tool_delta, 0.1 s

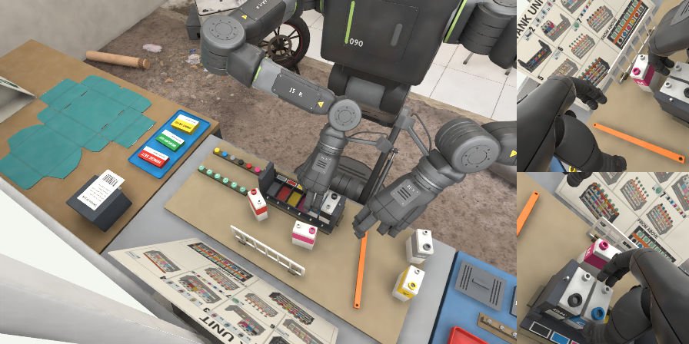R 101 666 366, -1 100 1, -54 0 -84, 57, tips 14 10 124, 23 82 125, 6 82 126, -10 42 57, -22 42 52. L 204 593 266, 1 100 0, 88 -1 48, 74, tips 15 -4 125, 24 -92 126, 6 -93 125, -10 -40 66, -22 -39 59. Base. Camera 772, -7 83 56, 100 8 0

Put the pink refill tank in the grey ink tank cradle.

R486500454500500500507t501497500i500503500m500505500r500499504l501498503 L526462510501500533499t500503499i500499500m500499500r500500500l500500500 B500500500
